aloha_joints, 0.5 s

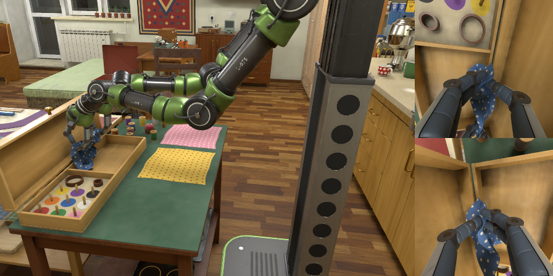R joints -17 32 62 -21 -45 -154, 754 -56 866, 22 0 -98, -98 2 -22, 0, tips 0 -8 145, 12 2 146, -12 4 146. L joints -12 29 70 -14 -48 -162, 750 108 882, 22 0 -97, 97 3 22, 0, tips 0 8 144, 12 -3 146, -12 -4 146. Torso joints 637. Base. Camera 178 1027 1371, 11 -90 -42, -99 -13 1
[-0.205, 0.507, 1.223, -0.244, -0.830, -2.828, 0.00, 0.000, 0.008, 0.144, 0.012, -0.003, 0.146, -0.012, -0.004, 0.146, -0.294, 0.564, 1.081, -0.360, -0.780, -2.681, 0.00, 0.000, -0.008, 0.145, 0.012, 0.002, 0.146, -0.012, 0.004, 0.146, 0.637, 0.000, 0.000, 0.000]

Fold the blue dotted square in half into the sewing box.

[-0.209, 0.503, 1.146, -0.240, -0.813, -2.814, 0.00, 0.000, -0.021, 0.125, 0.012, 0.020, 0.133, -0.012, 0.021, 0.132, -0.298, 0.621, 0.845, -0.375, -0.698, -2.628, 0.00, 0.000, 0.022, 0.126, 0.012, -0.022, 0.131, -0.012, -0.019, 0.132, 0.637, 0.000, 0.000, 0.000]
